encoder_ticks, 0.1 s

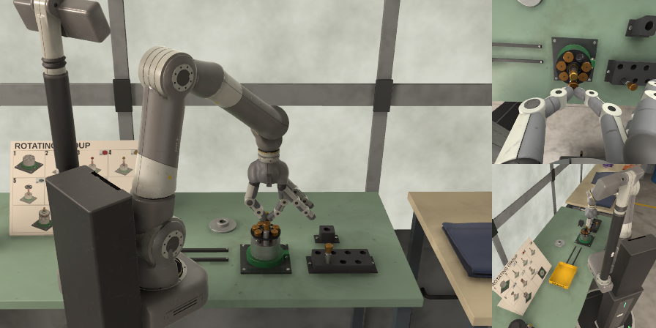R joints -8 4 -4 125 -16 60 29, 458 25 178, 0 0 -100, 75 -66 0, 0, tips 0 -13 176, 30 124 157, 0 9 178, -30 123 159. Torso joints 760. Camera -634 -1078 1088, 61 66 -44, 74 -67 1
1961,2093,2001,3466,1870,2730,2375,0,0,-13,176,30,124,157,0,9,178,-30,123,159,760

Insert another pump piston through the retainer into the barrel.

1961,2100,2001,3471,1875,2715,2380,0,0,-8,174,30,123,157,0,2,175,-30,124,158,760
